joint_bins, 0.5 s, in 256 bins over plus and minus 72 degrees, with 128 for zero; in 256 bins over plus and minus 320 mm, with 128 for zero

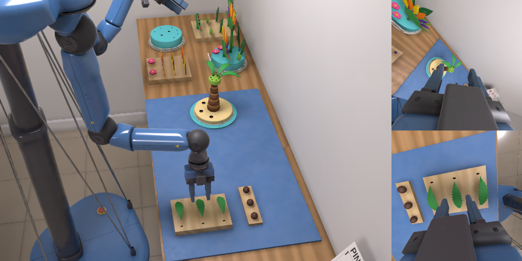R joints 34 -2 99 -13 -93 70, 355 -460 930, -6 -23 -97, -97 26 0, 43. L joints 15 16 127 37 -99 28, 574 212 1268, 67 -44 -60, 10 -75 65, 60. Torso joints 842. Base. Camera -83 -1389 2193, 30 67 -68, 91 -41 0

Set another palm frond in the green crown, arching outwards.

128 128 121 128 134 131 117 128 128 128 128 128 128 162 128 128 128 128
